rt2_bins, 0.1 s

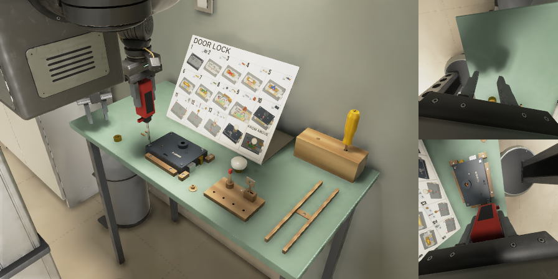R 341 71 194, 0 0 -100, -100 -3 0, 42. L 315 313 46, 0 0 -100, 94 -34 0, 41. Base. Camera -173 -649 659, 60 56 -57, 68 -74 0

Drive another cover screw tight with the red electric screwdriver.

0 128 128 128 128 128 128 181 128 128 128 128 128 128 159 128 128 128
